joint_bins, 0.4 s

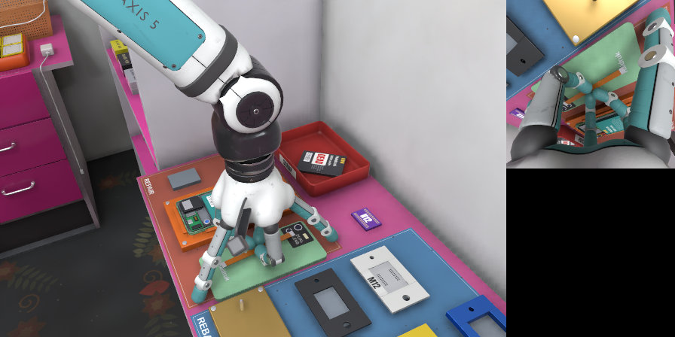R joints -3 34 107 0 39 -97, 573 33 7, 0 0 -100, -18 98 0, 6, tips 0 -10 131, 102 -33 138, 7 9 132, -7 9 132, -102 -33 138. Torso joints 662. Base. Camera 476 -384 491, 18 76 -62, 96 -29 -7

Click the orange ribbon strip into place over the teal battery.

126 123 129 128 132 130 2 128 128 128 128 128 128 128 128 128 128 128 128 129 129 129 128 128 128 128
